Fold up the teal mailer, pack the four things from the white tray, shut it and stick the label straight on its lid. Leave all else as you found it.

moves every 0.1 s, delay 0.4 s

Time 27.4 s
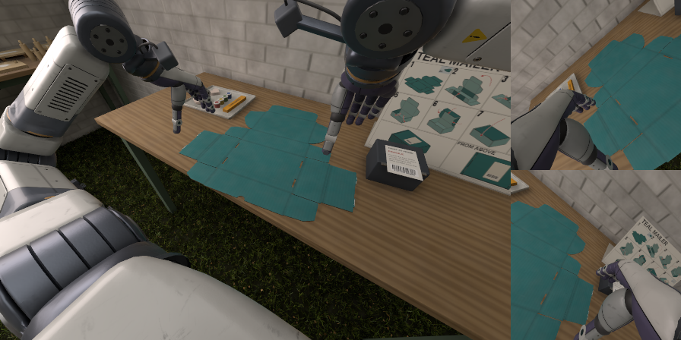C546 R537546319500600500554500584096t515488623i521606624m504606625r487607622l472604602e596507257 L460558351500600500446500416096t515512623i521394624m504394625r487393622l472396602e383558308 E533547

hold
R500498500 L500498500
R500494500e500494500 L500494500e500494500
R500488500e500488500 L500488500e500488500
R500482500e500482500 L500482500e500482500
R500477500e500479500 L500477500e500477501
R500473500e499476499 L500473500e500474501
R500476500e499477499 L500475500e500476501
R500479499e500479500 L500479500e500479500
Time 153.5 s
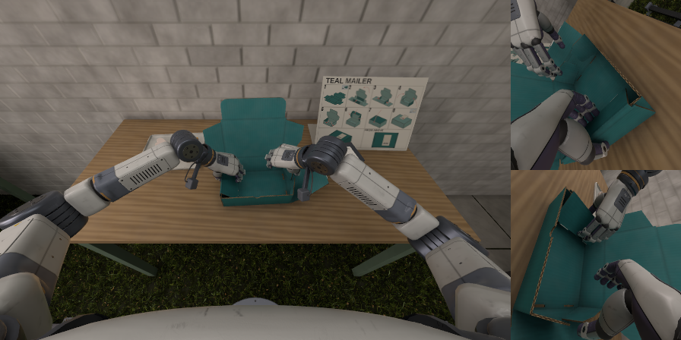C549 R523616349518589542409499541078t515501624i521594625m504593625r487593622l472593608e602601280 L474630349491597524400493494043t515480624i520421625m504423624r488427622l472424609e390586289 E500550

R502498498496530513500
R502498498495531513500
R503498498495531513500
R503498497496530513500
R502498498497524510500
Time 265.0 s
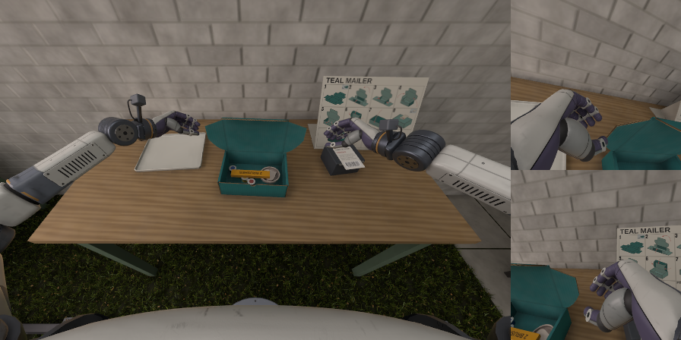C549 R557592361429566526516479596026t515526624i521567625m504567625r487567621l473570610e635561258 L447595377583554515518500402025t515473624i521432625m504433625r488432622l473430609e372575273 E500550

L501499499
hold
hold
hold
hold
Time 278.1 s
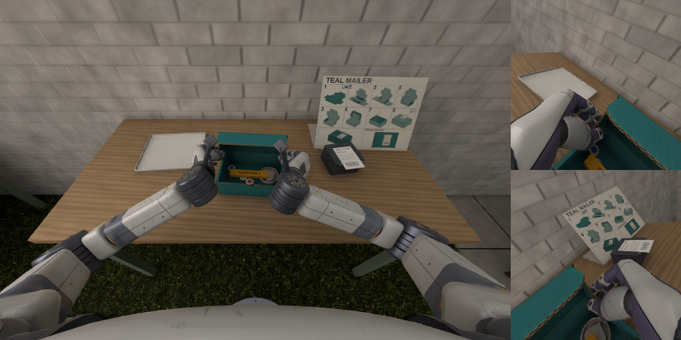C549 R522604352464553576590499544004t517541624i521563629m503558627r488551621l473549609e591606284 L470603357549554569581502441004t516457624i522436627m504440629r488450621l473450609e397606275 E500550

R499519494498492501500 L500521494497508499500e483494488
R500516496498492501500 L499518496498508499500
R503512498498493501500i497477492m501493497 L497513498498507499500
R503508499498494501500 L497508500
hold
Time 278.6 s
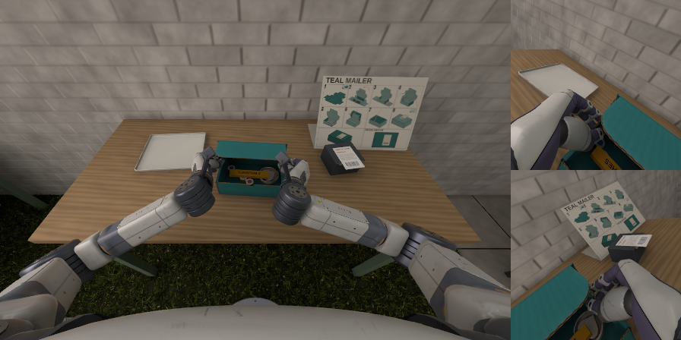C549 R522610348461554575588499547004t517540624i522563629m504557626r488551621l473549609e595607280 L469610353551554567578502438004t517457623i522436627m504441629r488450621l473450609e393607270 E500550

hold
R499503501t500518494i500481494 L500504500498503499500t501482494m501511495
hold
hold
L501504500500497499500t499482494i498515496m500510495
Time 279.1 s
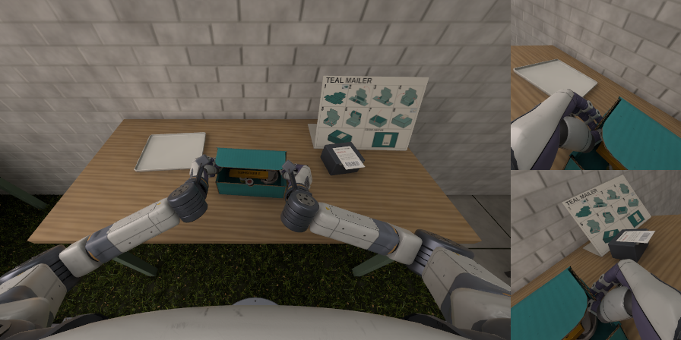C549 R523614347456554572585499553004t519538624i520560628m504556626r488551621l473549609e599606276 L468614351555554563575502434005t518460624i522438627m504442628r488450621l473450609e389605266 E500550

Rt499516494i500482494m500494497 L501505499502491499500t499484494i498514496
Rt499516495 L502505499503487498500t498485495m500509496
Rt499512496i500487496m500496498 L502504499503488498500t498487496
Rt499504499i499496499m500499500 L501504500502493499500t498489496i500511496
Rt500499500i499501500m500502501r500501500l500501500
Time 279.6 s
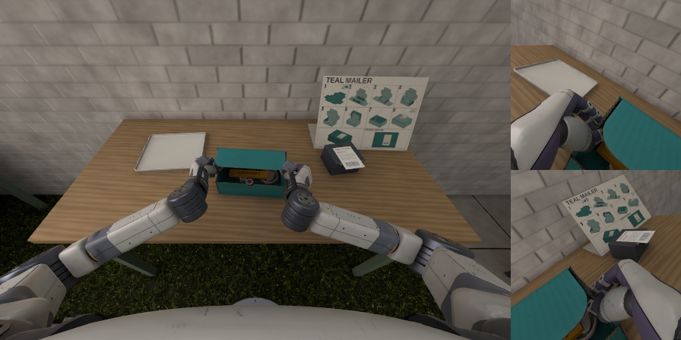C549 R523614347456554572585499553005t519538624i520560628m504556626r488551621l473549609e600606276 L468614351554554565576502435005t519461624i522438627m504442628r488450621l473450609e390606266 E500550

R499501500500498501500t500497500i499503500m500504500r500504500l500504500 L500502500500500499500
Rt500496500i499506500m500506500r500506500l500505500 Lt498490497m501506498
Rt498486499i499513498m500512499r500515500l499517500
Rt497488499i500508496m500509499l499514500 Li499509497
Rt497494500i501503498m500506500r500510501l500513500
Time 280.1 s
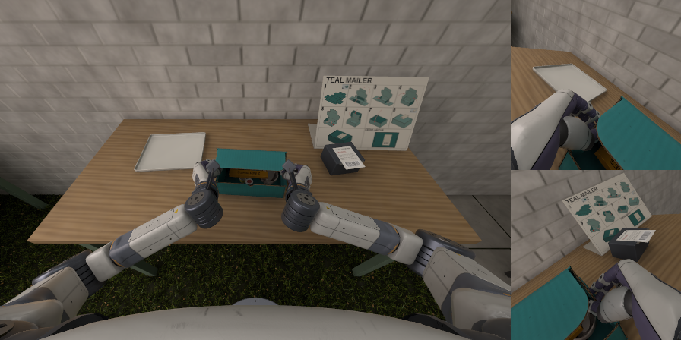C550 R523614346455554571585500553007t519536625i521562628m504556626r488551621l473549609e600606275 L468614351543550576586504449000t519458624i521441626m504445627r488450621l473450609e398613266 E500550

Ri501498499l501507500
Ri501497500
R500499500500499500500t499500500i500499500m500501500r499502500l500503500
R501491495500493500500i500499500
R502484490500486500500e526480495
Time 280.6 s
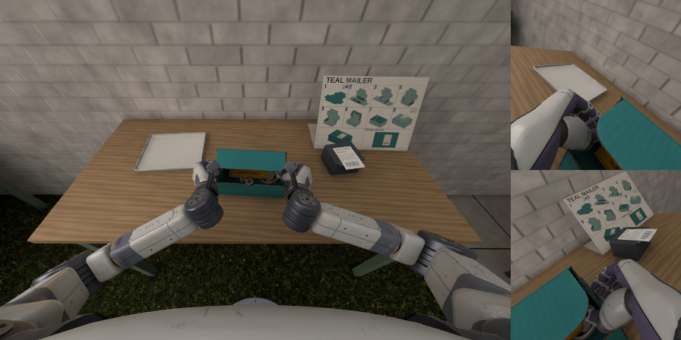C550 R523614346454554571584500554031t516524624i520572625m504568625r488567621l472566609e601606275 L468614351543549576586503449000t519458624i521441626m504444627r488450621l473450609e398613265 E500550

R505485487500483500500
R508492487500481500500t500494500i500505500m500505500r500506500l500506500
R516495493500476500500t500485500i500515500m500515500r500515500l500515500
R525494499500469500500 Lt497489496m500505498
R529490504499468498500
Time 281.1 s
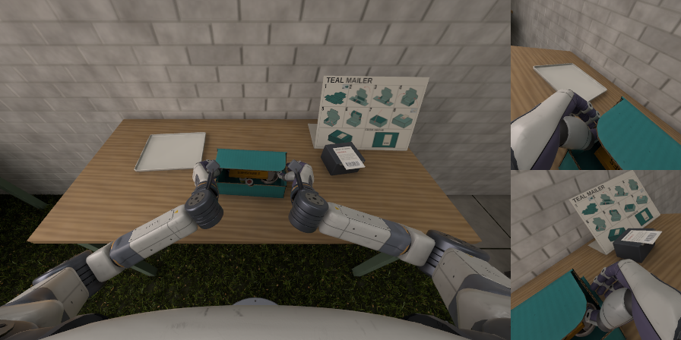C550 R523611344448554566579500562029t515525625i521569625m504570625r487570622l472571609e606602274 L468614351543549576586503449000t519458624i521441626m504444627r488450621l473450609e398613265 E500550

R525482508494476492500e530438490
R517473513490484485500
R510468517488488480500t500499500
R505469517487488478500
R492471516487487476500
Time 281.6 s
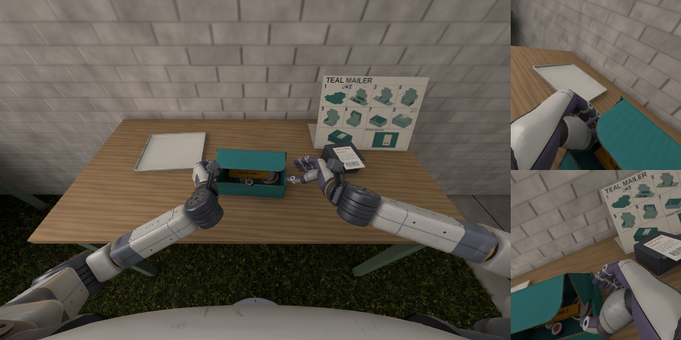C550 R531608340425555537544500590058t515511625i521583625m504584626r487584622l472586609e628579261 L468614351543549576586504449000t518458624i521441626m504444627r488450621l473450609e398613265 E500550

R478473516487486476500
R463477516488486475500
R453481515489487475500e440475569
R445490512491490476500e430474564
R441499509494492478500e426478554 Le497498503
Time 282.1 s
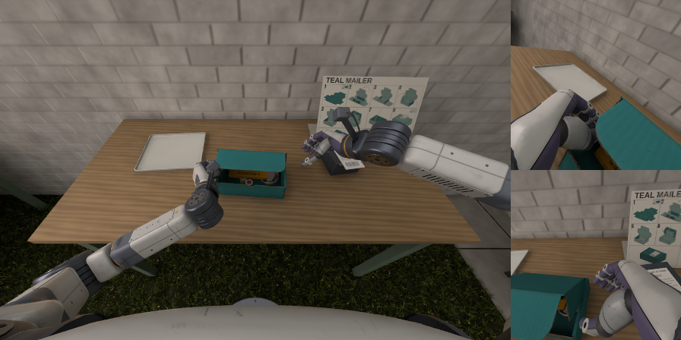C550 R536594347443582507523508597060t515509625i521584625m504585625r487584622l472586609e628561274 L468614351543549576586504449000t518458624i521441626m504444627r488450621l473450610e398613265 E500550

R440508506498495481500e427486542
R441512505500496484500e427490532
R459510502501498490500
R482505500 Li500508498m500504499l500501499
R498501500
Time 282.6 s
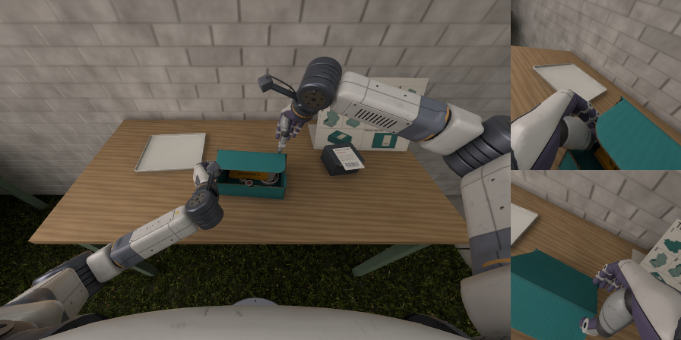C550 R514588352482597482509520598060t515509625i521584625m504585625r487584622l472586609e598550306 L468615351543549576586503449000t518458624i521441626m504444627r488450621l473450610e398613265 E500550

hold
R500501501500500500500
hold
R500500500
R501501498
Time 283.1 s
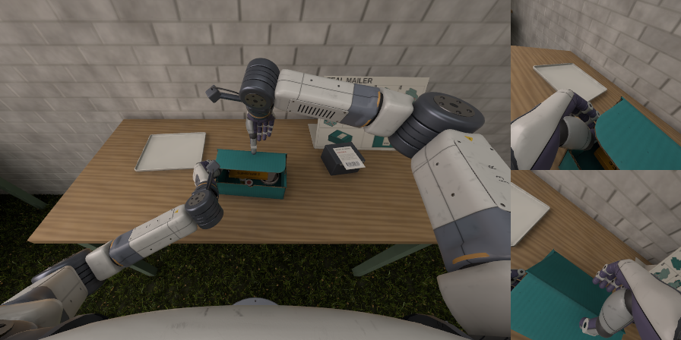C550 R498590354498598482508518598060t515509625i521584625m504585625r487584622l472586609e577547315 L468614351543549576586503449000t518458624i522441627m504444628r488450621l473450609e398612266 E500550

R500506492498501501500
R499510488497501500500
R499511488498501500500
R499511490 Lt497489495m500504498l500499500
R500510492502500500500
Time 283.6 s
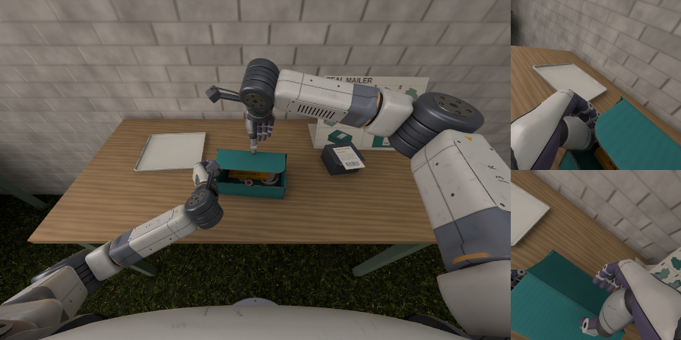C550 R498591353498598482508518598060t515509625i521584625m504585625r487584622l472586609e577547315 L468614351543549576586503449000t518458624i522441627m504444628r488450621l473450609e397612266 E500550

R500508494504500500500 Lt498493498i499505499m500502499l500500501
R500505497 Lt500499500i500501500m500501500l500501500
Lt500502500i500498500m500498500r500498500l500499500
Lt500503500i500496500m500496500r500496500l500498500
Lt500508500i500491500m501492500r499490501l499492500
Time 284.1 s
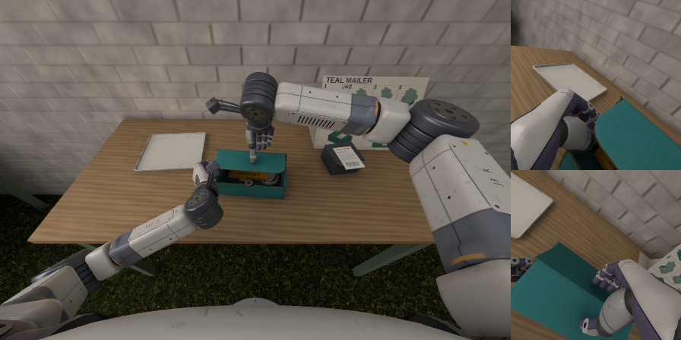C550 R498595348497598480509520597060t515509625i521584625m504585625r487584622l472586609e578550314 L468614351543549576586503449000t518458624i522441627m504444628r488450621l473449609e397612266 E500550

Lt498515500i500487498m501488498r499484501l499485500
Rm500499500 Li500494498m500490498r500485501l499484500
Lt498508500i500499499m500495498r500488500
Lr500495500l500494500
Lr500499500
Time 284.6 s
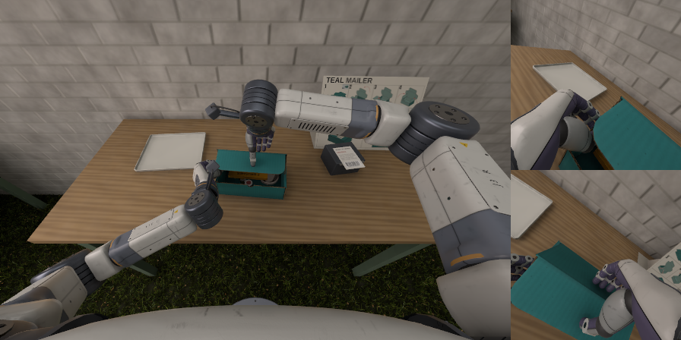C550 R498597347497599483509517598060t515509625i521584625m504585625r487584622l472586609e579551314 L468615351543549575586503449008t518462624i521437627m504440628r488447620l473446609e397612266 E500550

L498497499498507501500t499501500r500500501l500498500
L495489495495524502500
Rt501501499 L491483491493535502500i500499500l500499500
L488485487495532501500e442444485
L487492489498525500500r500500499e456451483
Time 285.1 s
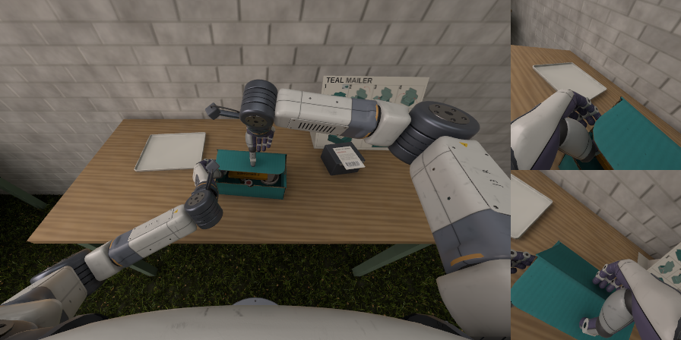C550 R498597347497599483509517598060t515509625i521584625m504585625r487584622l472586609e579551314 L468615351544549575586503448028t516475624i521431625m504431625r487430621l472430609e397612266 E500550

L484496496499524500500e464452483
L480495503499526500500e469450485
Rt499500501m501498500 L477493506499527499500
L480493510500524502500
L486494515502521507500
